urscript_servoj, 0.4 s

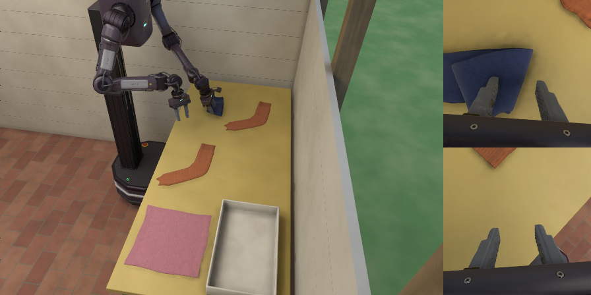R joints -19 26 -18 114 -1 -82 73, 372 -246 129, 21 -22 -95, -70 -72 2, 45. L joints 24 -4 -56 55 10 -69 40, 503 -23 45, 31 17 -94, -7 -98 -19, 49. Torso joints 930. Base. Camera 787 -1697 1280, -10 73 -68, 99 16 3
servoj([-0.3234, 0.4587, -0.3224, 1.9893, -0.0186, -1.4311, 1.2720]) # right
rq_move(150) # right
servoj([0.4121, -0.0778, -0.9699, 0.9554, 0.1659, -1.2053, 0.6958]) # left
rq_move(142) # left
set_torso([0.930])
set_base([0.000, 0.000, 0.0000])

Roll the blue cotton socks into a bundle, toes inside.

servoj([-0.3230, 0.4621, -0.3274, 1.9915, -0.0161, -1.4322, 1.2753]) # right
servoj([0.4552, -0.1221, -0.9672, 0.8012, 0.1133, -1.1215, 0.7788]) # left
rq_move(189) # left
